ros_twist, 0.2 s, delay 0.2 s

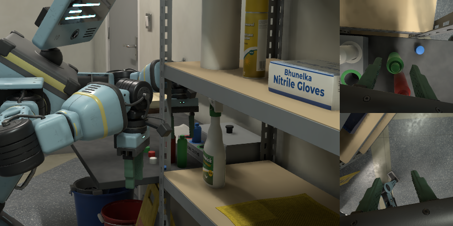R 342 -428 135, 1 -1 -100, -42 -91 0, 55. L 558 36 113, 1 -23 -97, -100 -1 0, 54. Base. Camera 197 -1641 576, 18 96 -22, 98 -19 1

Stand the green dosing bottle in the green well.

right_twist: {linear: {x: 0.000, y: 0.000, z: 0.000}, angular: {x: 0.00, y: 0.00, z: 0.00}}
right_gripper: {position: 0.055}
left_twist: {linear: {x: 0.001, y: 0.001, z: -0.039}, angular: {x: 0.00, y: 0.00, z: 0.00}}
left_gripper: {position: 0.052}
cmd_vel: {linear: {x: 0.000, y: 0.000}, angular: {z: 0.00}}
